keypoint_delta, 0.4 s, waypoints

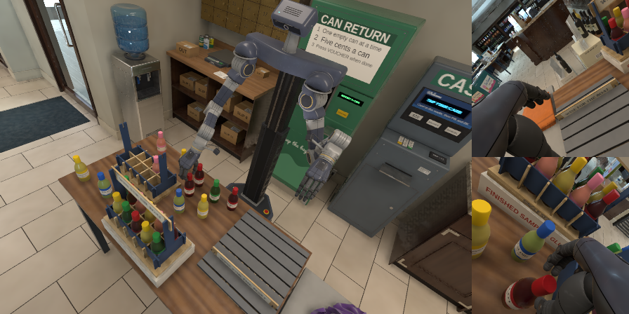R -100 878 778, 0 100 0, -63 0 -78, 39, tips 15 20 124, 24 74 125, 7 74 125, -10 40 66, -21 39 60. L 376 666 579, -15 97 -19, 59 24 77, 96, tips 15 12 123, 21 -106 124, 4 -106 125, -13 -107 122, -28 -104 102. Base. Camera 1013, 11 67 73, 99 -15 0

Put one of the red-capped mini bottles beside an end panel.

R500505500497500496504499505t500505500i500495500m500495500r500500500l500500500 L500500500 B500500500
